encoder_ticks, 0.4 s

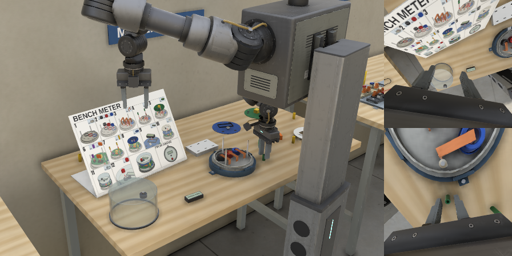R joints 63 2 -134 123 -66 -47 -39, 197 -126 30, 0 0 -100, 95 -33 0, 29. L joints 120 48 -128 125 -67 8 -63, 431 340 318, 0 1 -100, -71 -71 0, 60. Torso joints 925. Base. Camera -636 1223 893, 61 -67 -43, -73 -68 1
2761,2071,524,3451,1293,1515,1606,29,3414,2594,589,3471,1285,2136,1331,60,925,0,0,2048

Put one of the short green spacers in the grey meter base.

2744,2089,540,3439,1286,1509,1580,29,3414,2594,589,3471,1285,2136,1331,60,925,0,0,2048
